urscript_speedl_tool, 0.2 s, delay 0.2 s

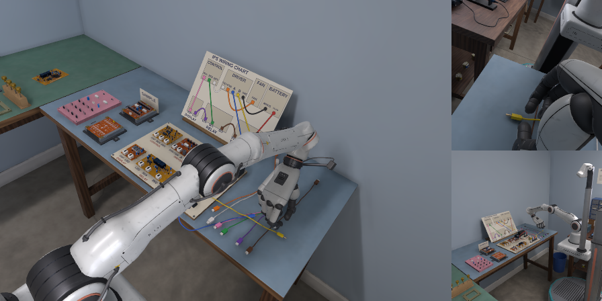R 282 858 628, 19 97 -18, -70 0 -71, 7, tips 25 46 155, 25 88 157, 9 62 105, -14 57 94, -30 55 85. Base. Camera 1719, 7 66 74, 99 -11 0

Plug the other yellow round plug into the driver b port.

speedl(in_tool([0.008, 0.031, 0.054, 0.04, 0.00, -0.17]), a=5)
rq_move(242)
set_thumb([0.000, 0.000, 0.000])
set_index([0.000, 0.000, 0.000])
set_middle([0.000, 0.000, 0.000])
set_ring([0.000, 0.000, 0.000])
set_little([0.000, 0.000, 0.000])
set_base([0.000, 0.000, 0.00])
